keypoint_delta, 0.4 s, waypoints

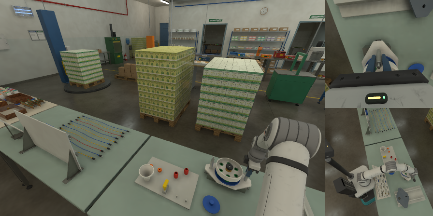R 501 717 524, 0 100 0, -44 0 -90, 17. Base. Camera 838, 0 48 88, 100 0 0

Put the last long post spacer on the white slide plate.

R500511500492501485508501515 B500500500
